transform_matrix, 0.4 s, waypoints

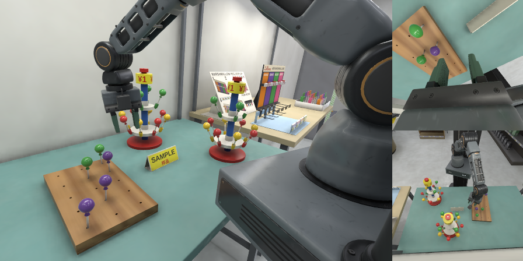R 509 287 167, -3 -12 -99, -5 -99 12, 44. Base. Camera -72 400 365, 81 -49 -34, -49 -87 7
matrix: 0.998 -0.051 -0.033 0.509 -0.055 -0.991 -0.120 0.287 -0.027 0.121 -0.992 0.167; gripper: 0.044
base: 0.000 0.000 0.000

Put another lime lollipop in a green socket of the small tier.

matrix: 0.996 0.094 0.006 0.492 0.094 -0.996 0.009 0.398 0.007 -0.009 -1.000 0.118
